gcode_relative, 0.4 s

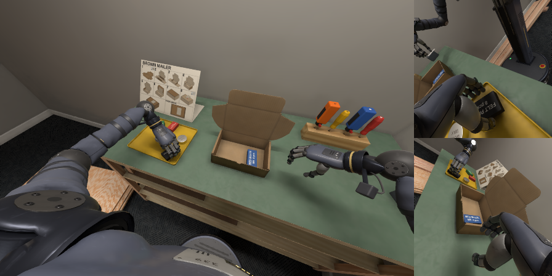R 475 -209 1024, 8 15 -98, 49 85 18, 49, tips 15 14 124, 21 79 125, 4 79 126, -12 79 121, -27 82 109. L 440 342 918, -1 -3 -100, 40 92 -4, 61, tips 15 -9 125, 21 -84 126, 4 -85 125, -13 -85 122, -27 -88 110. Base. Head 19 49. Camera 124 26 1476, 62 22 -75, 33 -94 0

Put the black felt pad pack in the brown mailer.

T1 G91 G1 X0.0 Y0.0 Z0.0 A0.0 B0.0 C0.0 S49.3
T2 G91 G1 X-0.5 Y0.4 Z-13.9 A0.0 B0.0 C0.0 S61.1
